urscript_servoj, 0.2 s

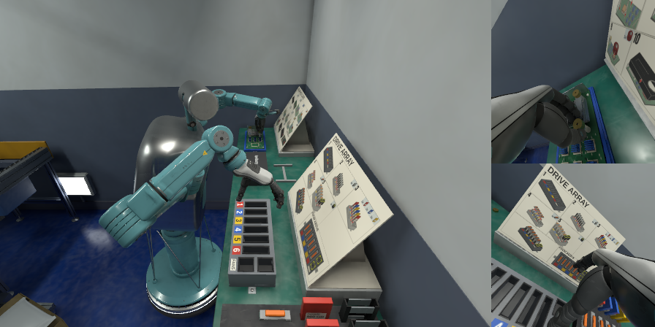R joints 85 119 -21 134 106 -89 47, 340 -420 240, 0 0 -100, 94 -35 0, 96, tips 15 -12 123, 21 106 124, 4 106 125. L joints 129 60 -114 94 73 -109 130, 542 469 65, 1 0 -100, 19 -98 0, 24, tips 15 -27 124, 24 -67 126, 6 -66 125. Torso joints 133. Base. Camera 221 -966 701, 13 85 -52, 99 -17 -3
servoj([1.4761, 2.0693, -0.3696, 2.3381, 1.8499, -1.5495, 0.8125]) # right
rq_move(0) # right
set_thumb([0.015, -0.012, 0.123]) # right
set_index([0.021, 0.106, 0.124]) # right
set_middle([0.004, 0.106, 0.125]) # right
servoj([2.2600, 1.0399, -1.9877, 1.6479, 1.2693, -1.9026, 2.2677]) # left
rq_move(191) # left
set_thumb([0.015, -0.027, 0.124]) # left
set_index([0.024, -0.067, 0.126]) # left
set_middle([0.006, -0.066, 0.125]) # left
set_torso([0.133])
set_base([0.000, 0.000, 0.0000])

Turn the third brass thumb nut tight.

servoj([1.4767, 2.0691, -0.3707, 2.3375, 1.8503, -1.5490, 0.8121]) # right
servoj([2.2555, 1.0311, -1.9866, 1.6317, 1.2790, -1.9120, 2.2776]) # left
